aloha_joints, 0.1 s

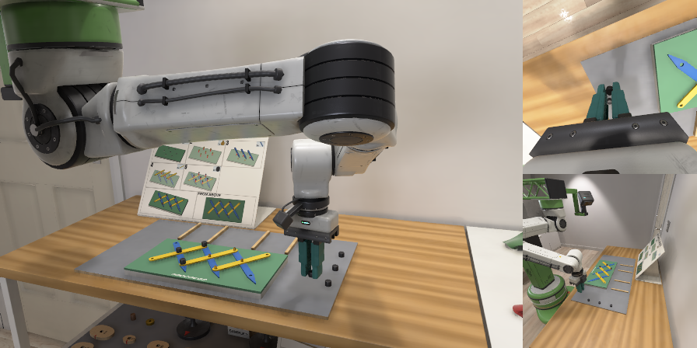R joints 91 97 -113 113 -92 66 -154, 630 -236 70, 0 0 -100, 8 100 0, 13. Torso joints 416. Base. Camera -76 -484 461, 87 43 -25, 44 -90 -4
[1.581, 1.701, -1.974, 1.975, -1.612, 1.149, -2.683, 0.14, 0.416, 0.000, 0.000, 0.000]

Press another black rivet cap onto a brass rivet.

[1.506, 1.705, -1.954, 2.089, -1.645, 1.172, -2.490, 0.00, 0.414, 0.000, 0.000, 0.000]
